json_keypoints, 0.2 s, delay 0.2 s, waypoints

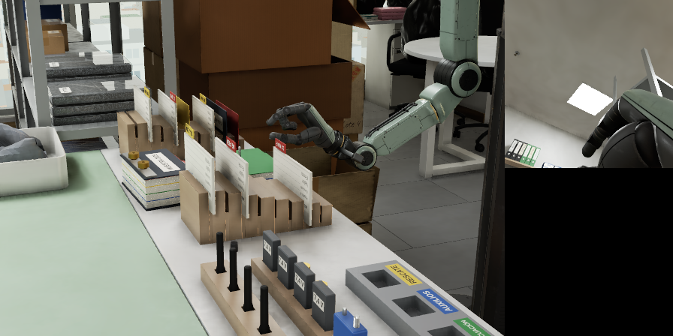R 507 236 126, 85 51 -11, 22 -15 97, 5, tips 20 40 148, 21 74 150, 8 53 84, -13 48 77. Base. Camera 286 1945 583, 15 -94 -31, -99 -16 -1
{"arm": {"points": [405.1, 174.5, 139.1, 504.7, 237.7, 113.5, 510.1, 234.0, 137.7], "thumb": [19.5, 39.6, 148.1], "index": [20.9, 74.2, 149.7], "middle": [8.1, 53.3, 84.1], "ring": [-13.4, 48.0, 77.1]}, "base": [0.0, 0.0, 0.000]}

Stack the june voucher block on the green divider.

{"arm": {"points": [444.4, 229.0, 209.5, 531.2, 296.3, 159.7, 540.1, 297.2, 182.3], "thumb": [19.4, 40.2, 148.9], "index": [20.4, 72.4, 149.7], "middle": [8.1, 53.3, 87.0], "ring": [-13.4, 48.1, 78.6]}, "base": [0.1, 0.0, 0.000]}
